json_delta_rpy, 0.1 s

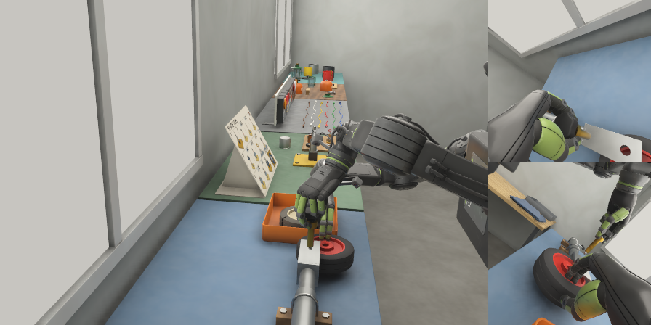R 434 -134 65, 2 46 -89, -1 89 46, 25, tips 14 34 123, 23 74 125, 6 75 125, -10 43 56, -22 42 51. L 470 28 180, 0 0 -100, -71 -70 0, 19, tips 15 -28 124, 24 -62 125, 6 -62 125, -10 -43 56, -22 -42 51. Base. Camera 451 1068 652, 17 -94 -30, -98 -18 1

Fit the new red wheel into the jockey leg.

{"right": {"position": {"x": 4.4, "y": -0.3, "z": 0.1}, "grip": 0.11, "thumb": {"thumb_x": 1.1, "thumb_y": -0.1, "thumb_z": 1.0}}, "left": {"position": {"x": 0.4, "y": -8.2, "z": -0.7}, "grip": 0.05}}
